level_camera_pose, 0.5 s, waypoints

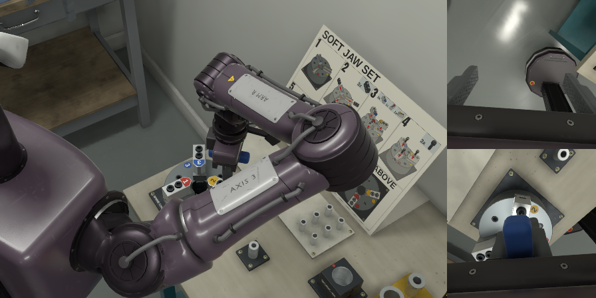R 22 928 695, 0 100 0, -22 0 -97, 19. L -379 759 1021, 0 100 0, 86 0 -51, 110. Base. Camera 1973, 1 78 63, 100 -1 0
R505732424500600500478500403019 L405690505500600500586500449110 B500500500

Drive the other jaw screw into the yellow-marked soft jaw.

R505732424500600500402500481000
